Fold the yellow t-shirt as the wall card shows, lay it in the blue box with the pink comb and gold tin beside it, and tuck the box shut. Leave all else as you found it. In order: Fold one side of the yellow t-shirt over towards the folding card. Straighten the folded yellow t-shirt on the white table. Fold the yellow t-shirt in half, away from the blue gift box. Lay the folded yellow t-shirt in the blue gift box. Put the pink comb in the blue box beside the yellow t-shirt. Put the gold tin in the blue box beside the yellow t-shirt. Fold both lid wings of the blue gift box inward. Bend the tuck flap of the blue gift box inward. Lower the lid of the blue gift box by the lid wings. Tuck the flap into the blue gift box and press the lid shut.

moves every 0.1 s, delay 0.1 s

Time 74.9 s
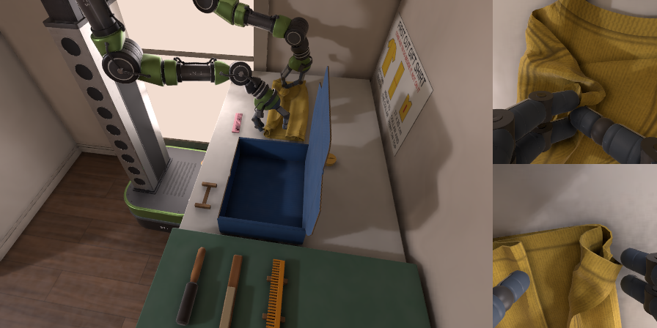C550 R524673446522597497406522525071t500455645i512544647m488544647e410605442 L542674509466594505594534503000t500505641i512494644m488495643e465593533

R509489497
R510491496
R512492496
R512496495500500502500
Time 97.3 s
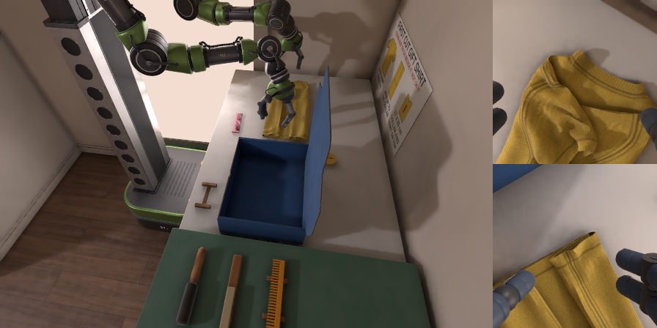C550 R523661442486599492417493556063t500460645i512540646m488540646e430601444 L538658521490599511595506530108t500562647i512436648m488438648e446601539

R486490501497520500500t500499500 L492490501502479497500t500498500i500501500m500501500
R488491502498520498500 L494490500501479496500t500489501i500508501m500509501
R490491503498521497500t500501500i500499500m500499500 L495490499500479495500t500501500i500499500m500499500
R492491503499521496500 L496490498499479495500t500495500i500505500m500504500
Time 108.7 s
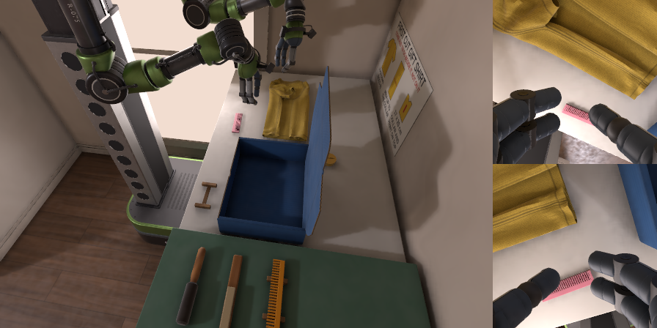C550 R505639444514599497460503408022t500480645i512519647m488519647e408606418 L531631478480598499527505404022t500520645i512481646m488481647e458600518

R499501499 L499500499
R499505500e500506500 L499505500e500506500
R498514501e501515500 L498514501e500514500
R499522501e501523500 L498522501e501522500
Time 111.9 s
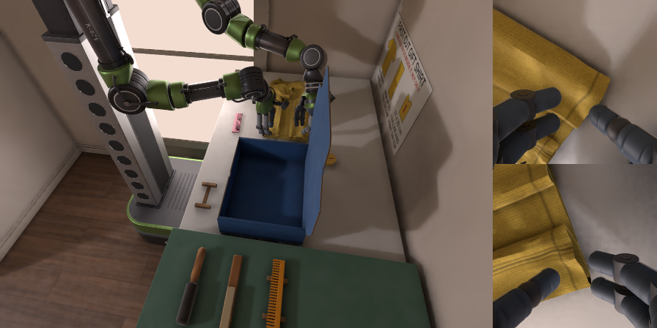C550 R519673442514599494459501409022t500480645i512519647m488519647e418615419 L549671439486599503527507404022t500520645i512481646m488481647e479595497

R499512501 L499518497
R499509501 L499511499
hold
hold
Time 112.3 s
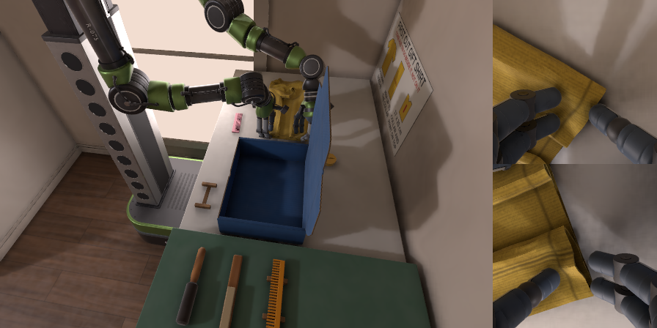C550 R519676442514599494459501409022t500480645i512519647m488519647e418615419 L549676438486599503527506404022t500520645i512481646m488481647e481593496

L499500501
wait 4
Li500500501
R500499501
L499499501
hold
hold
R499500500 L499500501
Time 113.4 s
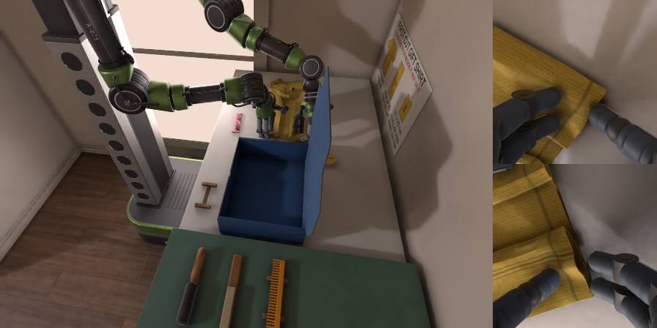C550 R519676442515599494459501409022t500480645i512519647m488519647e418615419 L549677438486599502527506404022t500520645i512481647m488481647e481593496

R499501500 L499501501
R499502500
R499502501 L499502501
hold
hold
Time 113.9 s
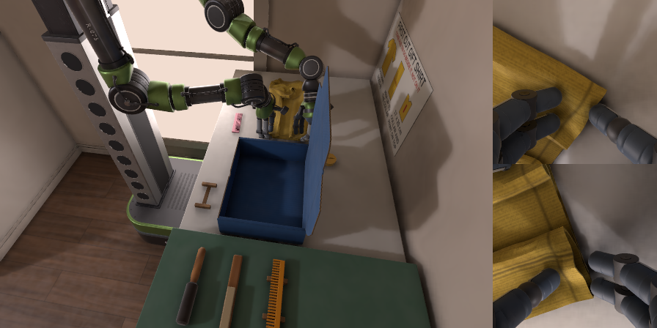C550 R519677442515599495459501409022t500480645i512519647m488519647e418615419 L549677438486599503527506404022t500520645i512481647m488481647e481593496

Rt500500501
Li500499500
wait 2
Rt500503499i500497499m500498499 Lt500497499i500502500m500503499
R499501500t500509497i500492498m500493498 Lt500491497i500506498m500508497
Rt500514494i500488496m500489496 Lt500486495i500511497m500512496
Rt500513495i500489496m500490497 Lt500487494i500511496m500511496
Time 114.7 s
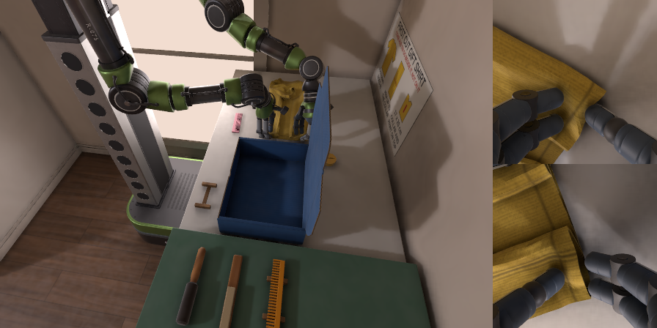C550 R519677442515599495459501409013t500485644i512515646m488516645e418615419 L549677438486599503527506404012t500515644i512484645m488486645e481593496

Rt500507498i500494498m500494499 Lt500493497i500507498m500506498
Rt500505499i500496499m500495499 Lt500495499i500506499m500505499
Rt500503500m500497500 Lt500497500i500504500m500503500
Rt500508497i500492498m500493498 Lt500490496i500510497m500509497
Lt500487494i500512496m500511496
Rt500514493i500487495m500488495 Lt500484492i500514494m500514494
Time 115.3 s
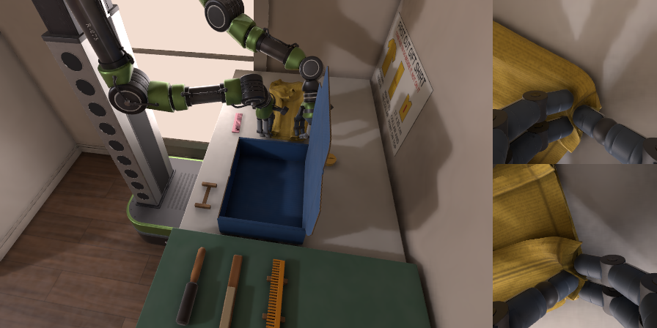C550 R519677442515599494459501409000t500495641i512508645m488507644e418615419 L549677438486599502527506404000t500506641i512491644m488493644e481593496

Ri500486494m500488495 L499501500i500515494
Rt500516491i500485493m500487494 Lt500484491i500515493m500514493
Rt500516491i500484493m500487494
R500501500
Rm500487494
Rt500517491
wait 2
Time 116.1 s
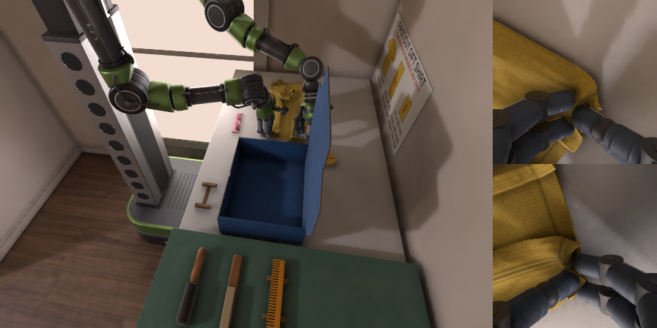C550 R519678442515599494459501409000t500495642i512508645m488506644e418615419 L549677438486599503527506404000t500506641i512492644m488493644e481593496

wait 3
R499495503 L499495502
R500489505 L499490504
R500484507 L500484507t500484491
R501480508i500483492 L500480508
R500478509m500486493 L500478509
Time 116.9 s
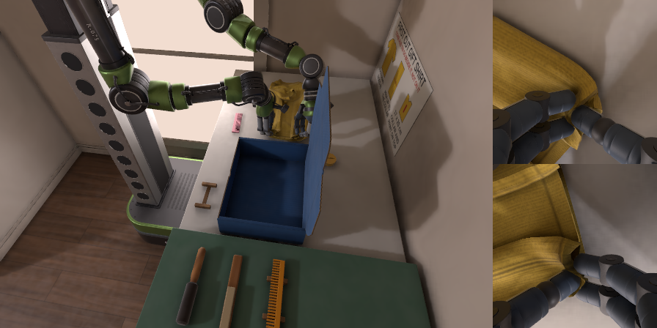C550 R519675443514599494459501409000t500495642i512508645m488506644e418615419 L549675439486599502527506404000t500506641i512492644m488493644e480594497

R501476509 L500477509
R500477509 L501477509
R501477508 L501477508
R500480508 L501480508
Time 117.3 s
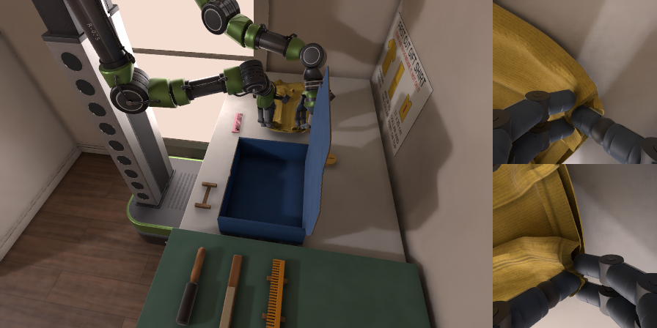C550 R520667446515599494459501409000t500495642i512508645m488506644e419615419 L549667442486599502527506404000t500506641i512492644m488493644e477597500

R501483506 L500483507
R500489504 L500488505
R500494502
hold
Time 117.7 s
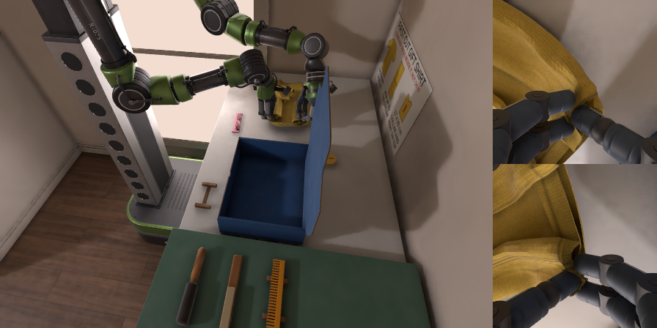C550 R520662448515599494459501409000t500495642i512508645m488506644e420615420 L550662444486599502527506404000t500506641i512492644m488493644e476598501

hold
hold
R499491503 L499491503
R500482506 L500482506
R500472510 L501472509
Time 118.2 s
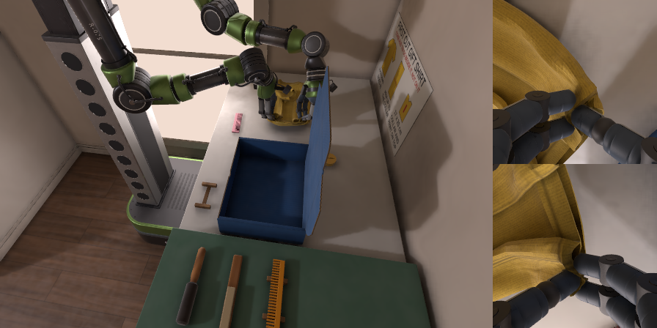C550 R520661448515599494459501409000t500495642i512508645m488506644e420615420 L550661444486599502527506404000t500506641i512492644m488493644e476598501

R501467512 L501467511
R501463513 L501463513
R502461514 L501461515
R502460516 L501460516
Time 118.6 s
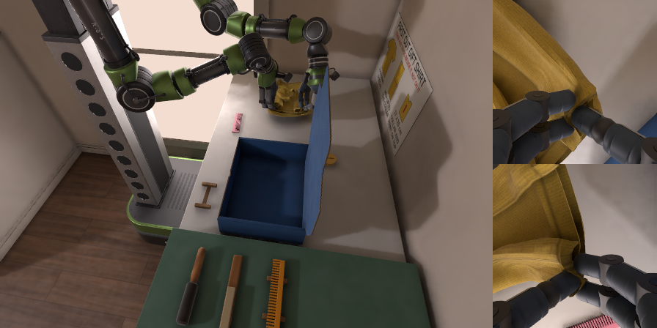C550 R521649452515599494459501409000t500495642i512508645m488506644e424615421 L550649448487599502527506404000t500506641i512492644m488493644e476599503

R502460517 L502460517
R502462517 L502462517
R501464516 L502464516
R501468515 L501468514
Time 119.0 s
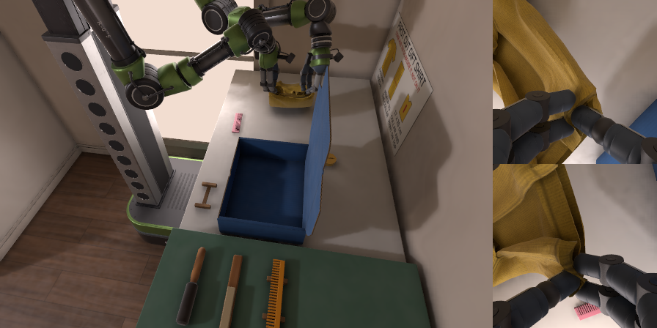C550 R522636458515599494459501409000t500495642i512508645m488506644e430614424 L551636454487599502527506404000t500506641i512492644m488493644e477599505

R501473513 L501473513
R501482508 L501482509
L500490505
hold
